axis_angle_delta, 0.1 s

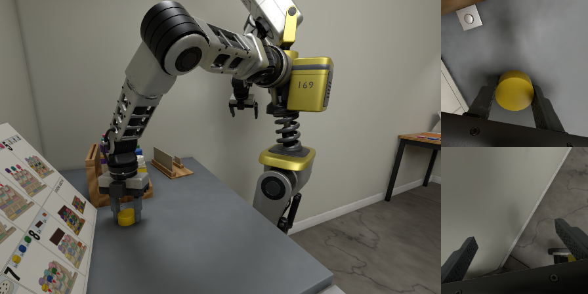R 255 -164 253, 12 -64 -76, -98 -19 0, 110. L 267 501 17, 0 0 -100, -86 -51 0, 46. Base. Camera -195 779 344, 51 -82 -25, -84 -54 4

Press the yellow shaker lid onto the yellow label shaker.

right position: 0.0 0.0 0.0
left position: 1.0 -1.0 4.1; rotation: -0.65 0.76 0.07 0.3; gripper: 3.6
base: 0.0 0.0 0.0
